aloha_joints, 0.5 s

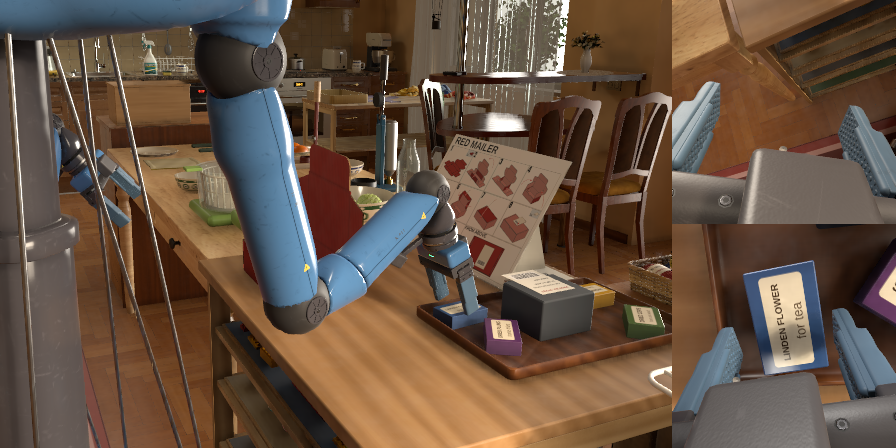R joints 23 9 109 -5 -99 11, 492 -435 830, 28 -20 -94, -60 -80 0, 72. L joints 31 4 127 45 -112 -83, 457 262 940, 48 -46 -74, -87 -32 -37, 94. Torso joints 607. Base. Camera -741 -697 1310, 89 36 -27, 38 -93 1
[0.541, 0.074, 2.219, 0.780, -1.946, -1.447, 1.00, 0.409, 0.164, 1.908, -0.096, -1.729, 0.195, 0.77, 0.607, 0.000, 0.000, 0.000]

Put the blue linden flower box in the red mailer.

[0.539, 0.075, 2.217, 0.778, -1.946, -1.447, 1.00, 0.409, 0.155, 1.861, -0.099, -1.678, 0.199, 0.48, 0.607, 0.000, 0.000, 0.000]
